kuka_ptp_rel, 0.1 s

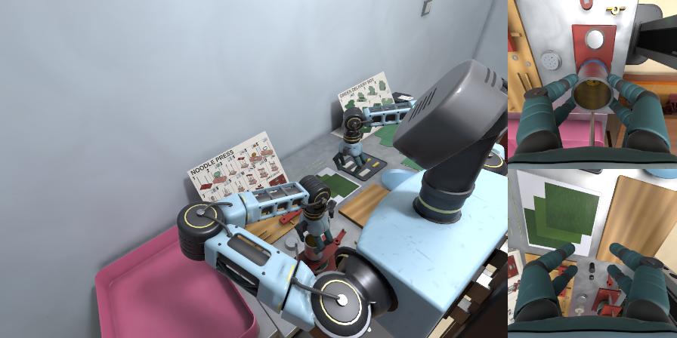R joints 104 68 -106 111 -87 85 30, 443 -299 176, 0 0 -100, -98 -22 0, 46, tips 18 -31 131, 19 31 131, -19 31 131, -19 -31 131. L joints 105 29 -106 131 -86 76 -80, 301 51 160, 1 2 -100, -100 0 -1, 37, tips 19 27 130, 19 -26 131, -19 -28 131, -19 29 131. Torso joints 692. Base. Camera -33 374 832, 71 -36 -61, -56 -81 -17

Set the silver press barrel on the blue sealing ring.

R: GRIP(46.6)
L: PTP_REL {A1 -0.09, A2 -0.08, A3 -0.08, A4 -0.06, A5 -0.14, A6 -0.06, A7 0.04}
L: GRIP(22.3)
